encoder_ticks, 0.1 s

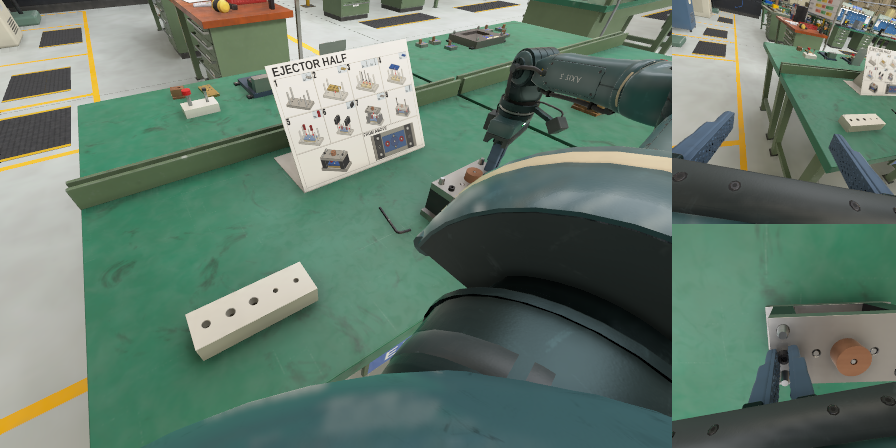R joints 67 101 -81 65 -80 80 144, 240 -728 102, 0 0 -100, 1 100 0, 12. L joints -30 31 76 133 -66 83 -35, 277 391 265, 79 -53 -32, -56 -83 0, 110. Torso joints 388. Base. Head -46 45. Camera 86 -58 498, 49 -50 -71, -72 -70 0
2812,3198,1124,2789,1135,2954,3687,12,1705,2395,2911,3562,1291,2991,1648,110,388,0,0,2048,1528,2561

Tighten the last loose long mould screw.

2792,3201,1136,2791,1141,2944,3930,7,1705,2395,2911,3563,1291,2991,1648,110,388,0,0,2048,1529,2561
